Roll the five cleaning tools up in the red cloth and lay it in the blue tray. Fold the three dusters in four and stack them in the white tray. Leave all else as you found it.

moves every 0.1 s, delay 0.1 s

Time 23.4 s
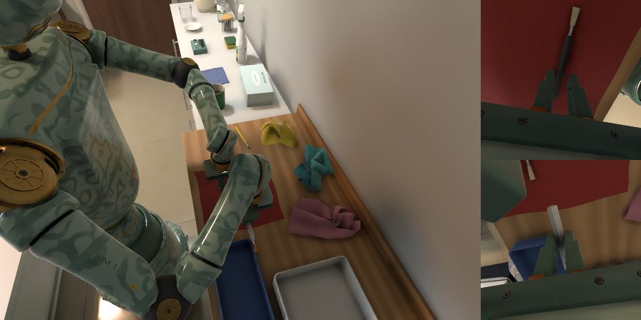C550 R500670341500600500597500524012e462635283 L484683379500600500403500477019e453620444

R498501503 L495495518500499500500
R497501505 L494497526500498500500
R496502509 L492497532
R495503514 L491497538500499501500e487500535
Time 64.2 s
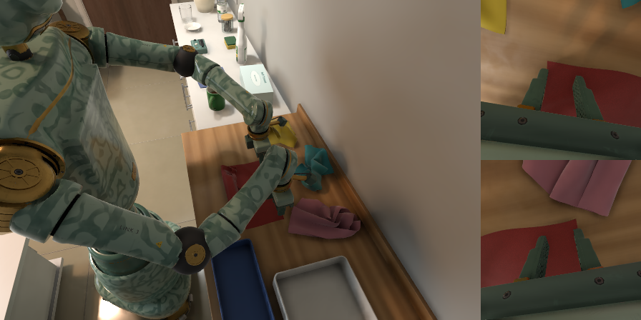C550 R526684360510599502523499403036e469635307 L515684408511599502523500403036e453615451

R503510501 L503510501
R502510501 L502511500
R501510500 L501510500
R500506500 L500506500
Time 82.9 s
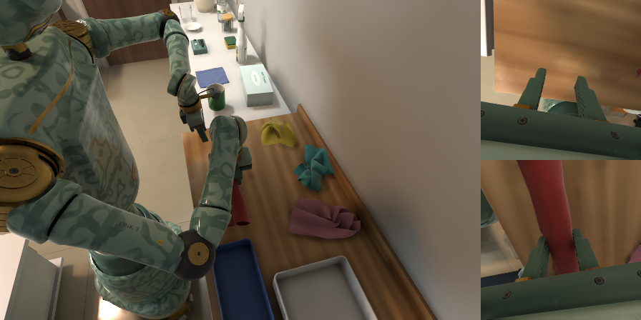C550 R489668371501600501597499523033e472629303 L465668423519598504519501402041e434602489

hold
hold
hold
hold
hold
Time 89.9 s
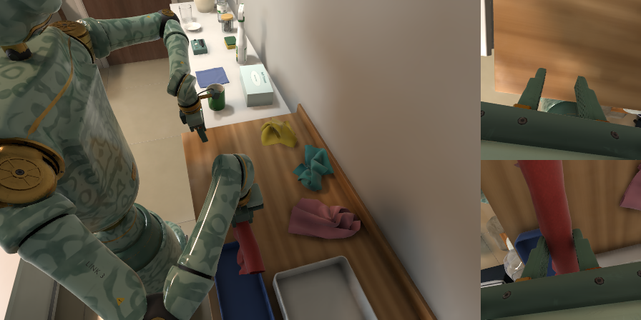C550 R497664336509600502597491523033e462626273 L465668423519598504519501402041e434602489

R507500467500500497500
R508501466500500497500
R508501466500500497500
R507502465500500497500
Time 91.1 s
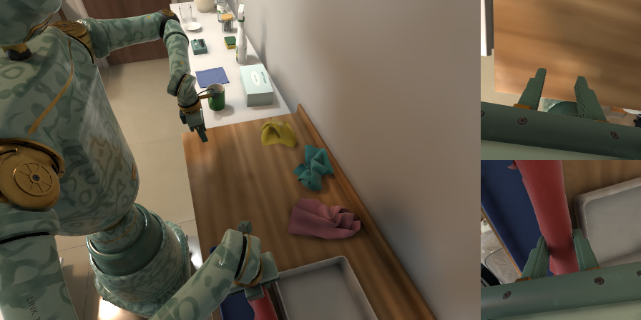C550 R506668297521598504595478524033e438620249 L465668423519598504519501402041e434602489

R500510497500500499500
R499513499500500498500
R499515498
R498514498500500499500
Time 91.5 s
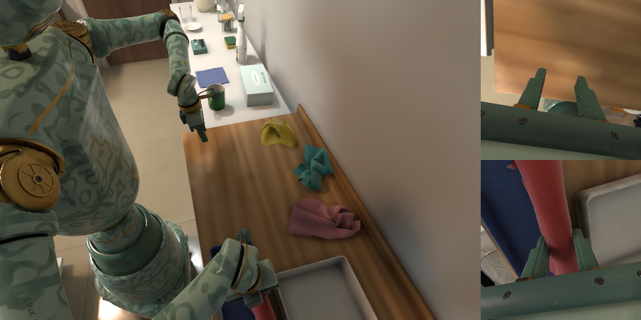C550 R506673296523597504594476524033e437621249 L465668423519598504519501402041e434602489

R498512499501500499500
R497509499500500500500
R495506499500500501500
R493504499500500502500
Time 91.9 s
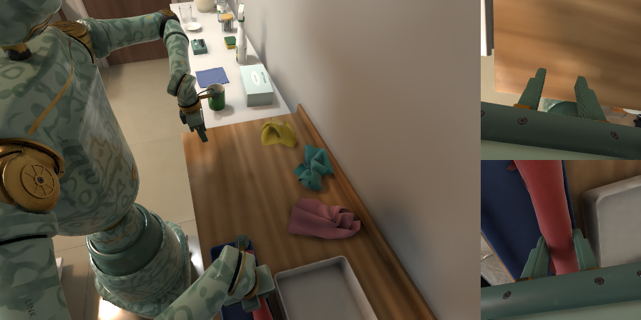C550 R505678295524597504594476524033e435622249 L465668423519598504519501402041e434602489

R491503498499500502500
R491504498499500502500
R491504498500500502500
R491504499500500504500
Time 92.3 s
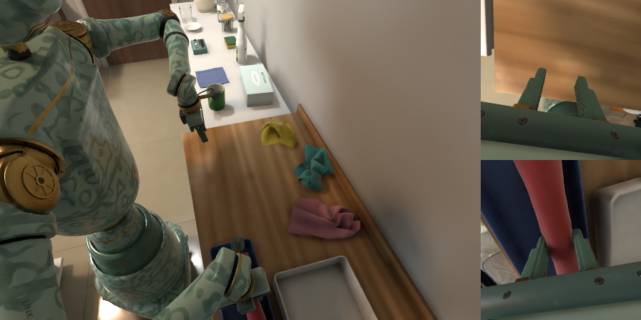C550 R502680295521598503595479524033e434622248 L465668423519598504519501402041e434602489

R491504499499500505500
R491504498499500505500
R491504498499500505500
R491504498499500505500
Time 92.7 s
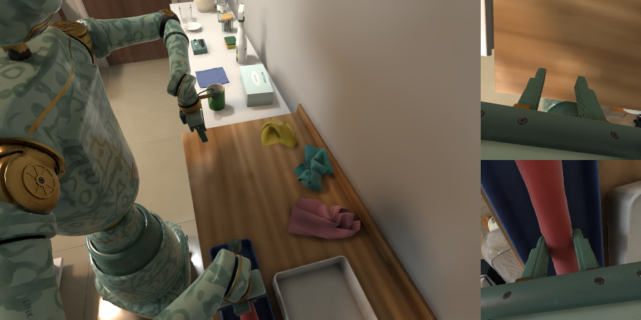C550 R498682294514599502596486524033e434621248 L465668423519598504519501402041e434602489

R492504499499500505500
R494505499499500505500
R496505499499500505500
R496506500499500505500
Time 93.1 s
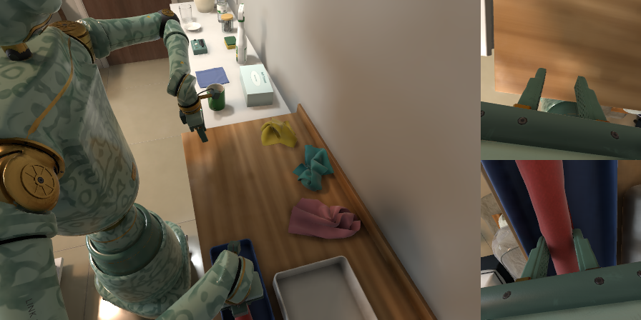C550 R495684293506600501597494524033e435622248 L465668423519598504519501402041e434602489

R497506500499500505500
R498503499499500503500
R499501500
hold
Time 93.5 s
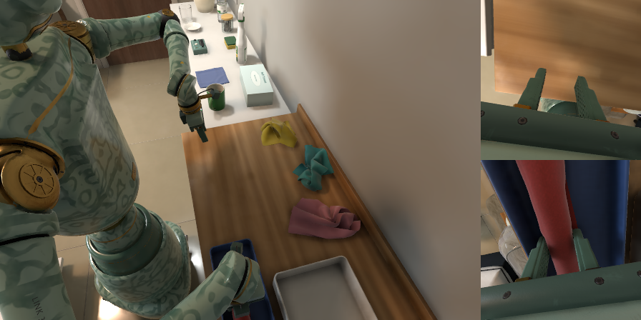C550 R494687293500600500597500524033e436624250 L465668423519598504519501402041e434602489

hold
hold
hold
hold
hold
hold
hold
hold
hold
R499499500500500500497
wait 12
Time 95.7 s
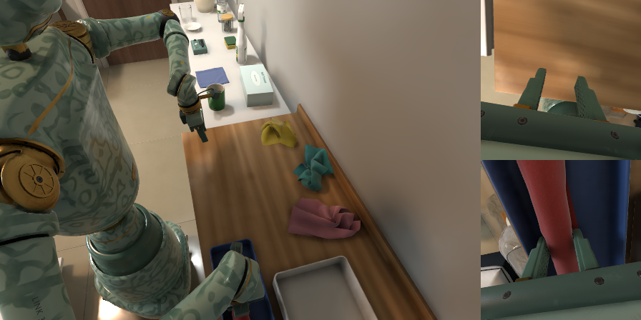C550 R494687293500600500597500524033e436624250 L465668423519598504519501402041e434602489

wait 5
R500500500
R500501500
R500503500
R499503500
R499503500
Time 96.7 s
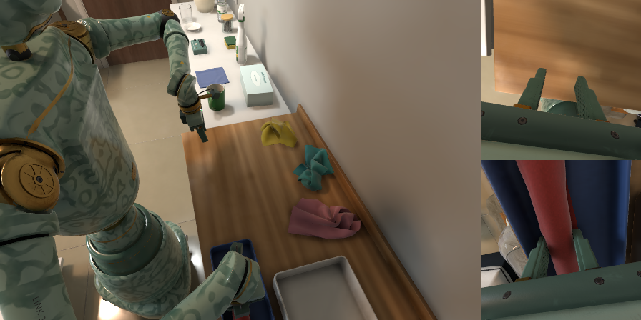C550 R494687293500600500597500524033e436624250 L465668423519598504519501402041e434602489

R500503499
R500503499
R500502500
R500499500
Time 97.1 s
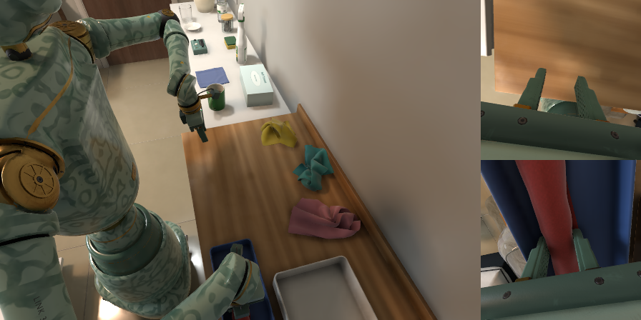C550 R494689293500600500597500524033e436625251 L465668423519598504519501402041e434602489

hold
hold
hold
hold
hold
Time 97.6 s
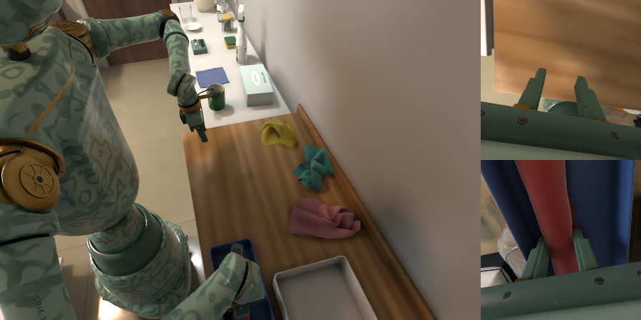C550 R494689293500600500597500524033e436625251 L465668423519598504519501402041e434602489

hold
R499500500500500500503
hold
R500499500500500500506
hold
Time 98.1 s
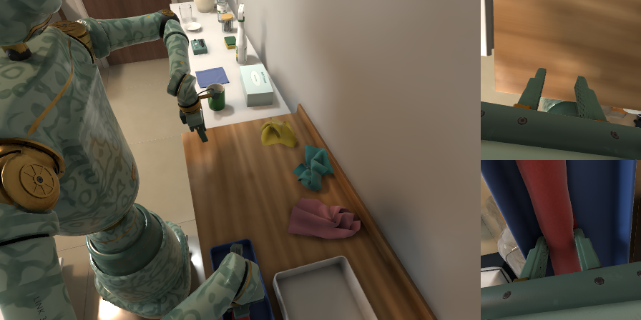C550 R494689293500600500597500524042e436625251 L465668423519598504519501402041e434602489

R501499501500500500507
hold
R501498500
R501496500
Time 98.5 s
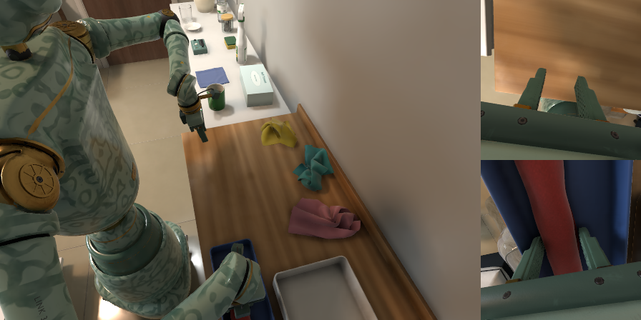C550 R494688293500600500597500524049e436625251 L465668423519598504519501402041e434602489

R500496500
R500497500
hold
hold
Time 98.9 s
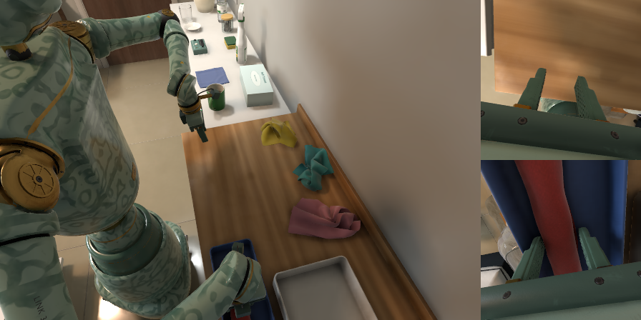C550 R495687293500600500597500524049e437624251 L465668423519598504519501402041e434602489

R499493500
R499486500
R500483500
R500483500
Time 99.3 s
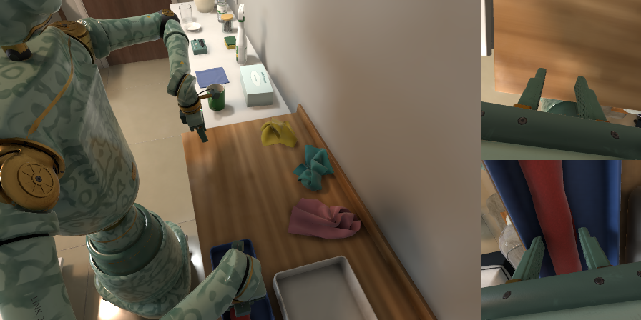C550 R495683293500600500597500524049e437623250 L465668423519598504519501402041e434602489

R500483500
R500482500
R500481501500505500500
R502481503500510500500
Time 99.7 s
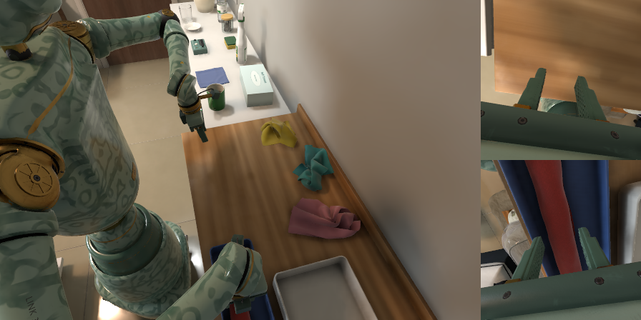C550 R495674294501600500598499521049e438618248 L465668423519598504519501402041e434602489

R503480506500511500500
R505479508500512501500
R506479509500512501500
R507479511500512500500
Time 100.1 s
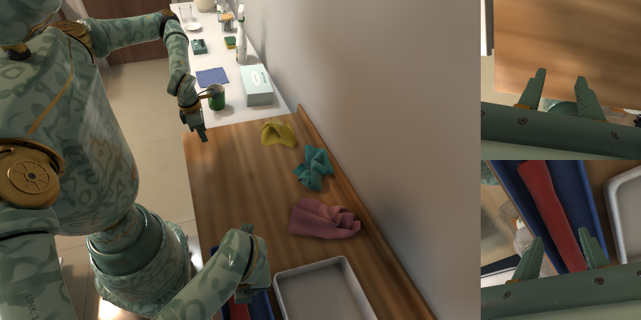C550 R497666296500600500600500505049e441616249 L465668423519598504519501402041e434602489

R508478513500512500500
R508478513500510500500
R505486508500506500500
hold
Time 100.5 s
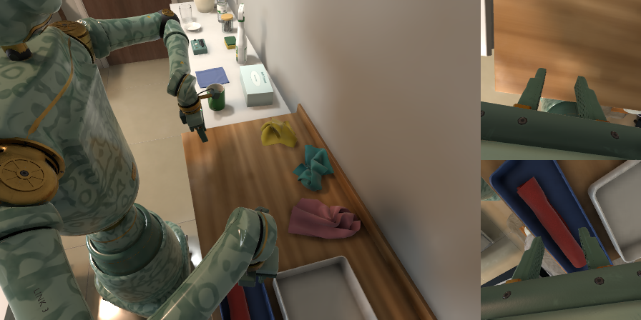C550 R500657301500600500599500489049e447614252 L465668423519598504519501402041e434602489

hold
R499500500
R499500502501500500500 L502500501500501500497
R499500508507500500500 L511502503500505501500
R499499514513500499500 L521503504500510501500
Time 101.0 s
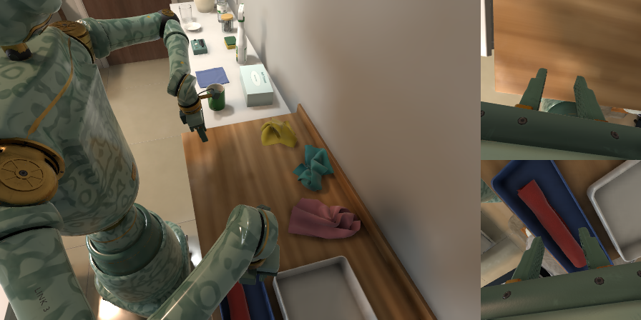C550 R500657302500600502599500488049e447614252 L466669424519598504518501402038e434603489

R500499516516499499500 L526504505500512501500
R500498517517499499500 L527504506500512501500
R500498517517499499500e490508497 L526504506500512501500
R499498517516499498500e489509497 L526504505500512501497
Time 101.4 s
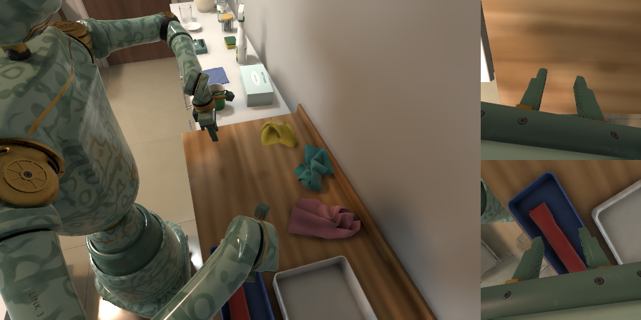C550 R500657309501597522599501490049e444616251 L476670426518598501502501400038e434604488

R499498517516500498500e489508497 L526504505500512501500
R499497517517500499500e490508498 L527504506500512501500
R499497517517499499500 L526504506500512501500
R500497516516499499500 L526504506500512501500
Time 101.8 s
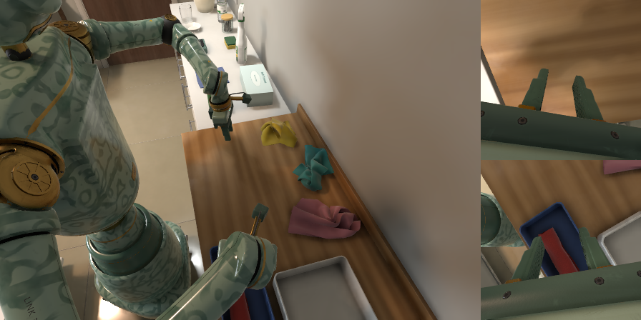C550 R500656316503589546600501491049e440619250 L488672428515599498484501401035e437606486

R499497516516499499500 L526504506500512501500
R499496516516500498500 L527504506501512501497
R499496516516500498500 L527503505501512501500
R499496516517499499500 L526504506500512501500
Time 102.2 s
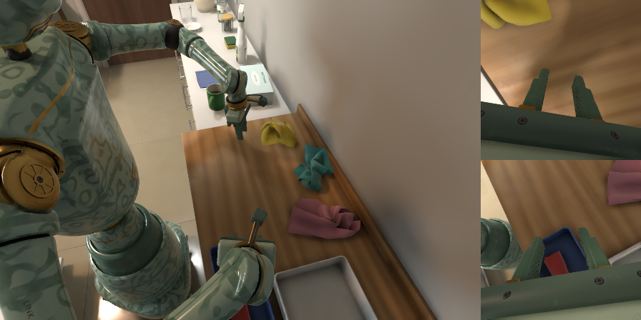C550 R500654324504573568600501493049e435626251 L502674431512599496464501407032e442608479

R499496516517499499500 L526504506500512501500
R500496516516500499500 L526504506500511500500
R499496515516500499500 L526503506500511500500
R499496515516499499500 L525503505501511501497
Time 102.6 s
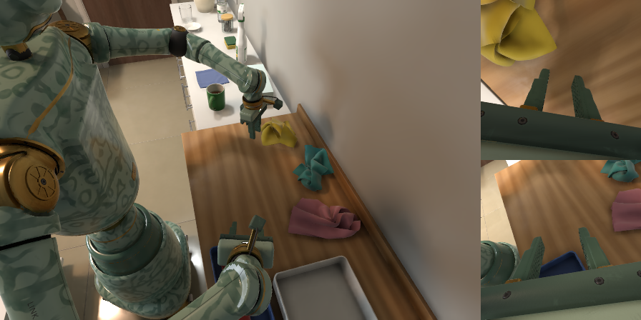C550 R500653331504554584600501494049e432634255 L513676433509599494448499415032e447610471

R499496515516499499500 L515502503501507500500
R499496514515499499500
R499496509509500499500 L500499501
hold
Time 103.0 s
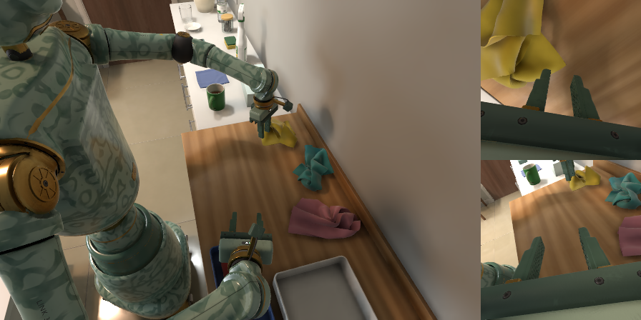C550 R500651337504535594600501496049e430641259 L519677434508600494440499420029e449611467

R499500500 L500500500500500500500
hold
hold
L499499500
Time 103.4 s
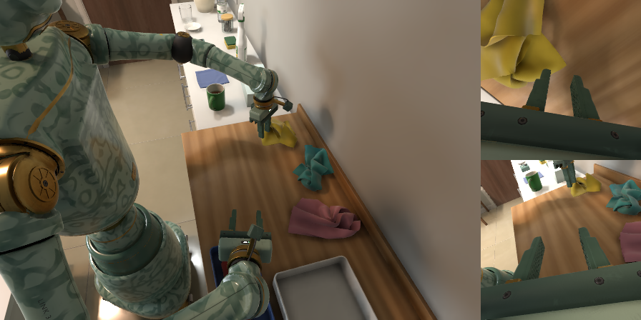C550 R499651338504533594600500495049e430642260 L519677434508599494440500420029e449611466

hold
L501503500
L504511501500499500500
L505516502500498500500
L504516501501497500500
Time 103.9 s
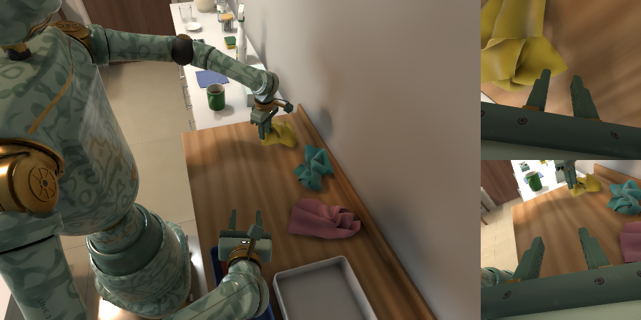C550 R499651338504533594600500495049e430642260 L520682435508600494442499419029e449613464

L502514500
L500512500500499499500
L499511501
L500510500
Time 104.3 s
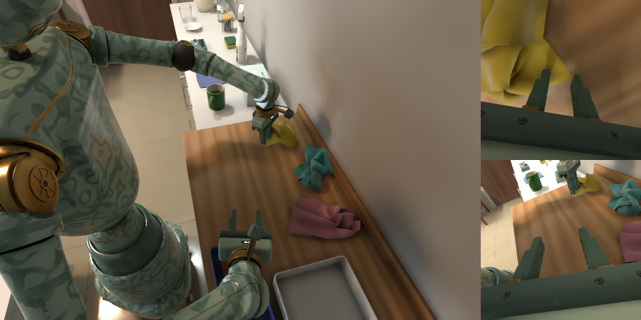C550 R499651338504533594600500495049e430642260 L521687435508600495444500417029e450615461

L500507499
R500499500501500500500
hold
hold
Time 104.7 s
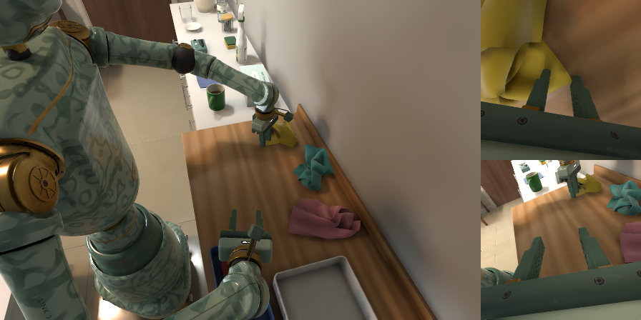C550 R500651338504532595600500496049e430642260 L521689435508600495444500417029e450617460

R499500500
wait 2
L499502500
L500505500
L500505500
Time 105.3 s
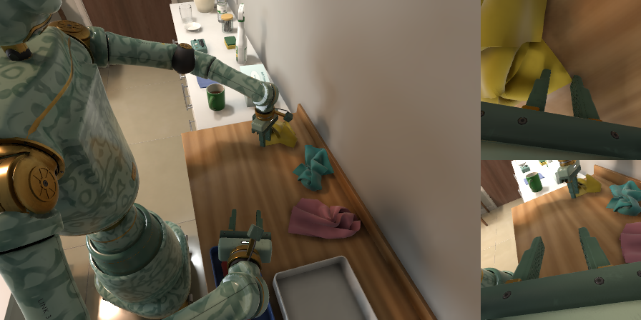C550 R499651338504532595600500495049e430642260 L521690435508599495444500417029e450617460

L500504500500500500495
L500504501
L500503501500500500493
L500503502
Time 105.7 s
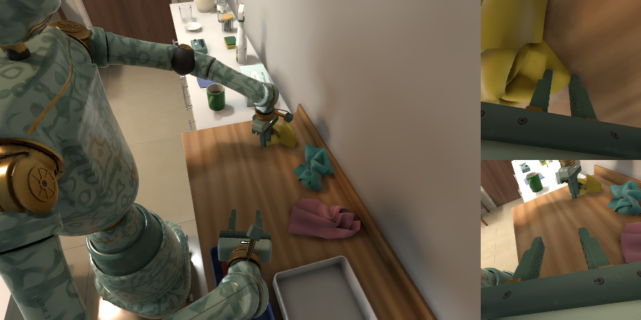C550 R499651338504532595600500495049e430642260 L521690435509599495444501417017e450617459

L500503502500500501495
hold
L500503502500501500496
L501503503
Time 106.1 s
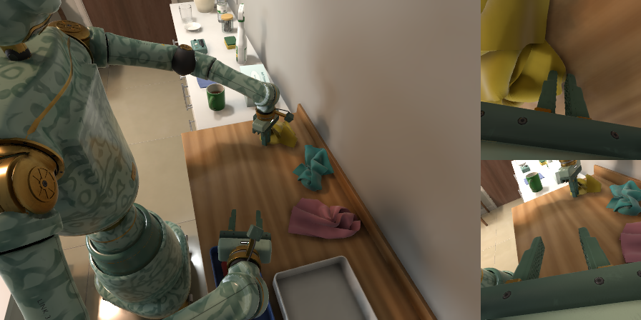C550 R499651338504532595600500495049e430642260 L522690436508600495443501418006e450617459

L501502502499500500495
L501503502
L500503502500500500500
hold
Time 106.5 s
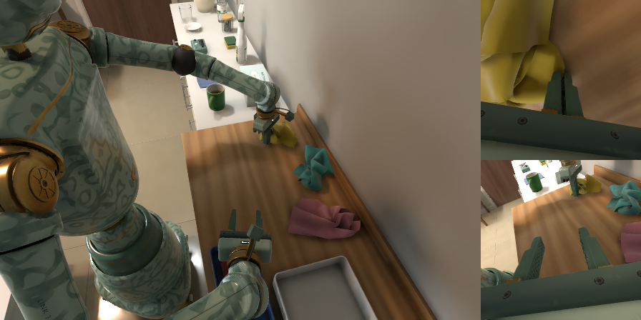C550 R499651338504532595600500495049e430642260 L522690436508599494443500418002e450617459

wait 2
L498493500
L495486499499500499500
L495482498
L494481497499500499500
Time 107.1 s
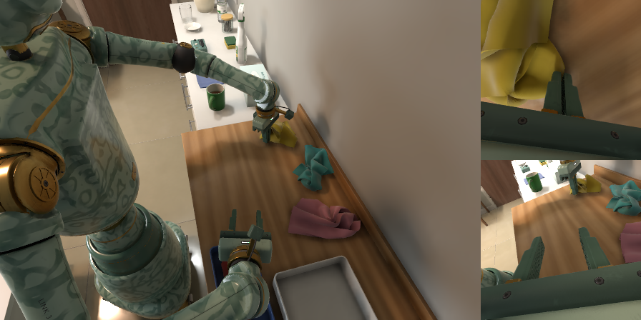C550 R500651338504532595600500496049e430642260 L521687436509599494443500418002e449616462

L495481496499500499500
L495481497499500499500
L495481498499500499500
L495482498499500499500
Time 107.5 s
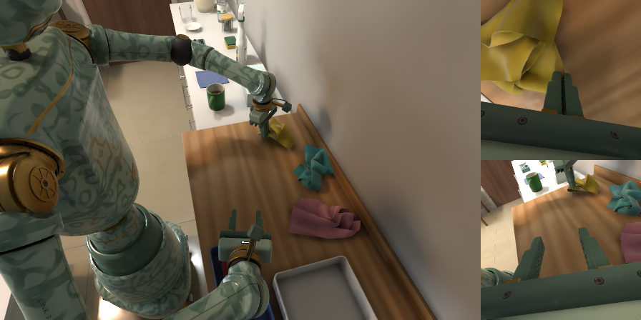C550 R499651338504532595600500495049e430642260 L519679435511599493443501418002e447613468

L497489499
L499496499
hold
hold
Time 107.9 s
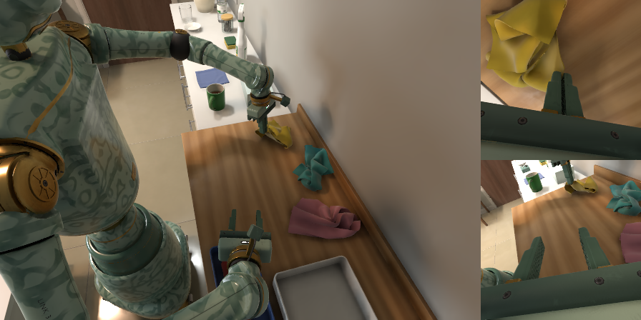C550 R499651338504532595600500495049e430642260 L518674434512599492443500418002e447611471

hold
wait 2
L496484498498502498500
L492468496497505497500
L490462496496506497500
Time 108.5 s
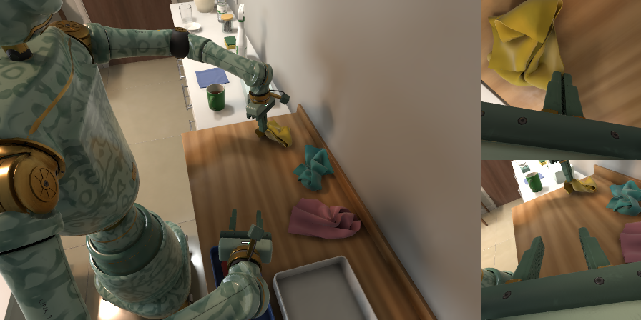C550 R500651338504532595600500496049e430642260 L517670434514598490442500419002e446610472

L490463495496507497500
L491464494496507496500
L491464493496507496500
L491465492496506497500
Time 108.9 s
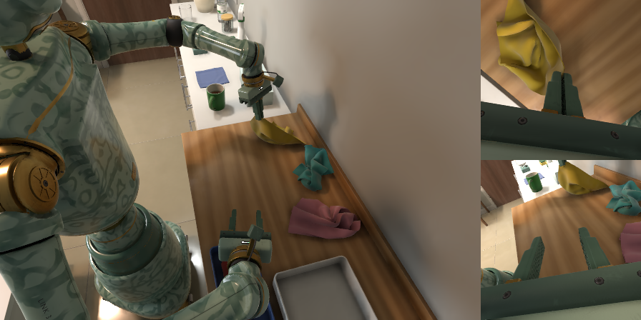C550 R499651338504532595600500496049e430642260 L513654431519597483434500425002e442604480

L491466492496506497500
L491467492497507496500
L490468491496507496500
L490468490495507497500
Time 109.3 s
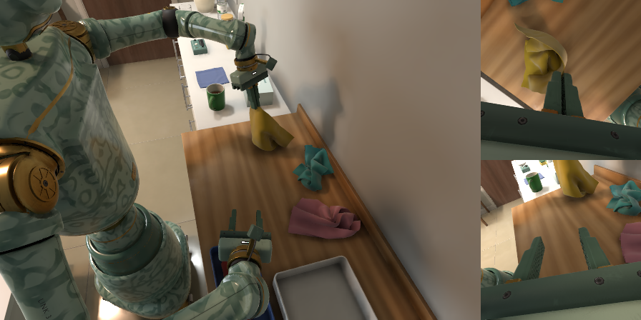C550 R499651338504532595600500496049e430642260 L509639427522594476426500432002e440598484

L490468489495507498500
L490467486495507498500
L490467484495508497500
L489466482495508497500
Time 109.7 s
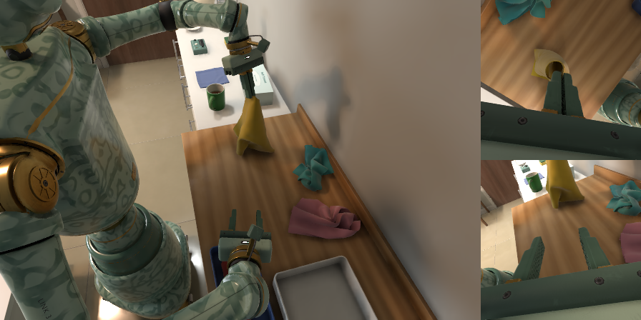C550 R499651338504532595600500496049e430642260 L504624422523591467420499441002e438593486

L489466481495507498500
L490467480495507498500
L490469480495508497500
L490471480495508497500
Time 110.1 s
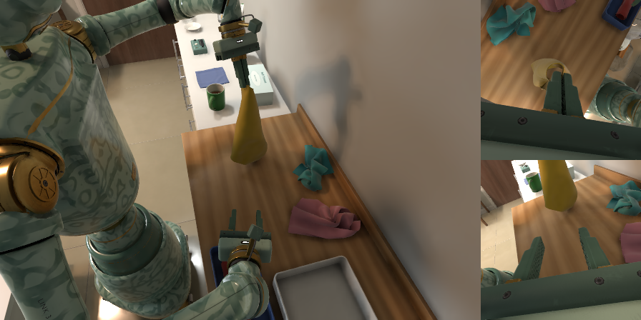C550 R499651338504532595600500495049e430642260 L499608412523587456413498452002e439587485

L490473481495508497500
L492476483495507497500
L493480485495507497500
L494484488494508498500
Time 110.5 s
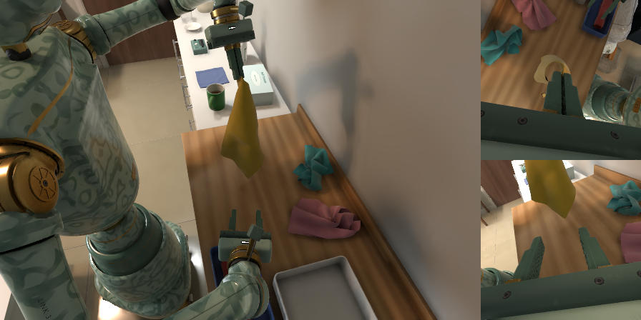C550 R499651338504532595600500495049e430642260 L495598405521583448408499462002e441584483

L495489490495507498500
L496492493496505498500
L496495495497504499500
L497497497498504499500
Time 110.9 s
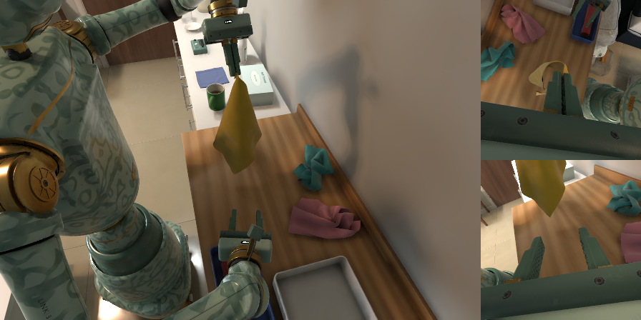C550 R499651338504532595600500495049e430642260 L493594402518579442405500469002e441585482

L498498498498503499500
L499499498499502500500
L499499499
hold
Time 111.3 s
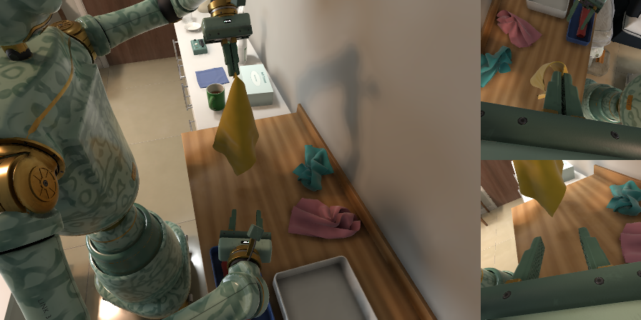C550 R499651338504532595600500495049e430642260 L493594401517578439404500473002e442585482

hold
hold
hold
hold
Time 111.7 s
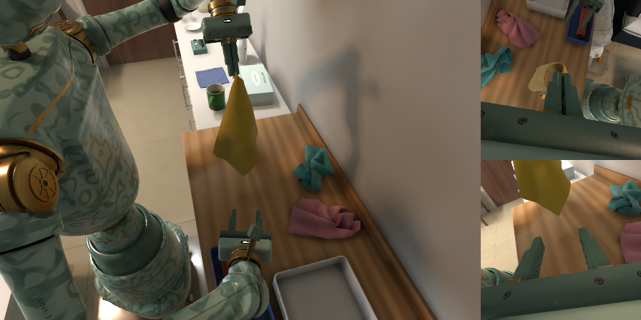C550 R499651338504532595600500495049e430642260 L493593401517578439404500473002e442585482

hold
hold
hold
hold
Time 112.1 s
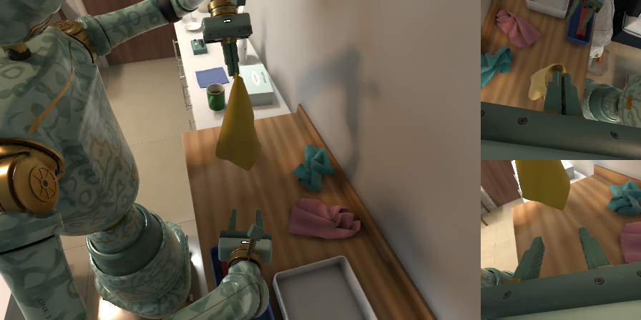C550 R499651338504532595600500495049e430642260 L493593401517578439404500473002e442585482

hold
hold
hold
hold
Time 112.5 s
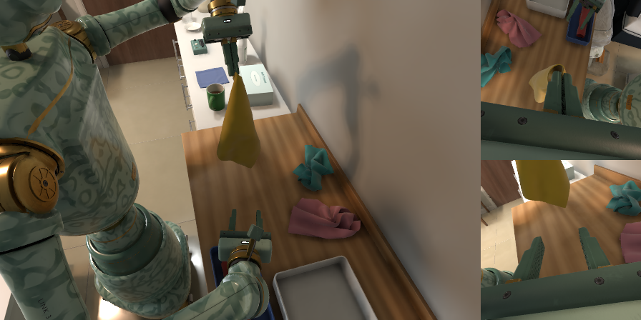C550 R499651338504532595600500495049e430642260 L493593401517578439404500473002e442585482

hold
hold
hold
hold
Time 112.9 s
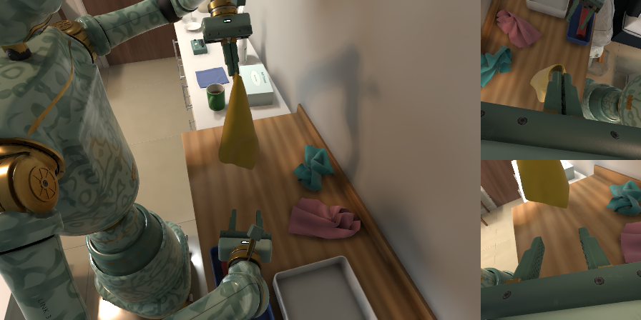C550 R499651338504532595600500495049e430642260 L493593401517578439404500473002e442585482

hold
hold
hold
hold
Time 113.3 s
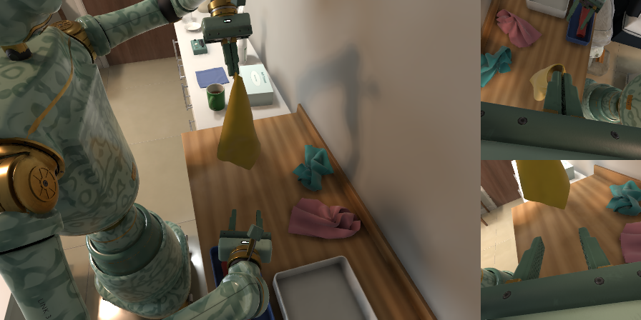C550 R499651338504532595600500495049e430642260 L493593401517578439404500473002e442585482

hold
hold
hold
hold
